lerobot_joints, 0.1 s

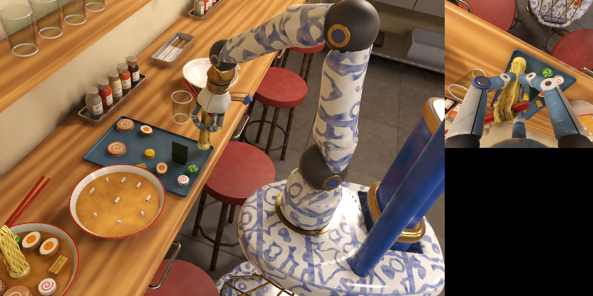R joints -16 3 -52 129 1 42 -104, 342 -205 996, 8 -10 -99, 37 93 -7, 11, tips 0 -15 146, 6 4 144, -15 10 145. Torso joints 534. Base. Camera 324 642 1721, -3 -72 -69, -99 -7 11
{"j1.pos": -16.2, "j2.pos": 3.5, "j3.pos": -51.9, "j4.pos": 128.7, "j5.pos": 0.6, "j6.pos": 42.1, "j7.pos": -104.4, "grip.pos": 7, "thumb_x.pos": 0.0, "thumb_y.pos": -15.0, "thumb_z.pos": 145.7, "index_x.pos": 6.1, "index_y.pos": 3.6, "index_z.pos": 144.4, "middle_x.pos": -15.0, "middle_y.pos": 9.5, "middle_z.pos": 145.5, "t1.pos": 533.8, "forward.pos": 0.0, "left.pos": 0.0, "turn_left.pos": 0.0}

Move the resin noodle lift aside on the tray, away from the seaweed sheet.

{"j1.pos": -16.5, "j2.pos": 3.1, "j3.pos": -51.8, "j4.pos": 129.8, "j5.pos": 0.3, "j6.pos": 40.3, "j7.pos": -102.9, "grip.pos": 0, "thumb_x.pos": 0.0, "thumb_y.pos": -4.1, "thumb_z.pos": 140.7, "index_x.pos": -4.8, "index_y.pos": -2.3, "index_z.pos": 137.5, "middle_x.pos": -1.1, "middle_y.pos": -0.3, "middle_z.pos": 137.6, "t1.pos": 533.8, "forward.pos": 0.1, "left.pos": -0.1, "turn_left.pos": 0.0}
